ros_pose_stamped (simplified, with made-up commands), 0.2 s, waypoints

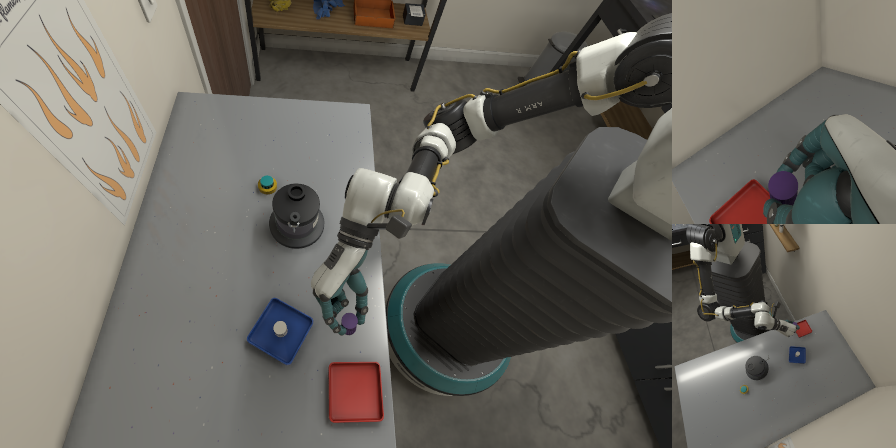R 503 -292 1038, 24 67 -71, 94 -34 0, 11, tips 15 29 124, 15 65 125, 6 45 62, -10 43 56, -22 42 51. Base. Camera 638 -269 1605, -41 -26 -88, -66 75 9
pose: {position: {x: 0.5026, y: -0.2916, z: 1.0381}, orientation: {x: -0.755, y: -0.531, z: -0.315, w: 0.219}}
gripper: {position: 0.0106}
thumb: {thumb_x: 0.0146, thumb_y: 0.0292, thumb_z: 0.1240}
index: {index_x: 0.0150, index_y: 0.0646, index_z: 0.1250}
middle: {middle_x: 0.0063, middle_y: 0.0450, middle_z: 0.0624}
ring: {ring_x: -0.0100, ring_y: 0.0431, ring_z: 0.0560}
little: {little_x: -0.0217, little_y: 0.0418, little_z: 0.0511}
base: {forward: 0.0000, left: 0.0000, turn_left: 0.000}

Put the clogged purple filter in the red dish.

pose: {position: {x: 0.5096, y: -0.2799, z: 1.0195}, orientation: {x: -0.756, y: -0.531, z: -0.315, w: 0.219}}
gripper: {position: 0.0000}
thumb: {thumb_x: 0.0155, thumb_y: 0.0422, thumb_z: 0.1206}
index: {index_x: 0.0176, index_y: 0.0512, index_z: 0.1212}
middle: {middle_x: 0.0063, middle_y: 0.0450, middle_z: 0.0623}
ring: {ring_x: -0.0103, ring_y: 0.0425, ring_z: 0.0561}
little: {little_x: -0.0213, little_y: 0.0419, little_z: 0.0512}
base: {forward: 0.0000, left: 0.0001, turn_left: 0.000}
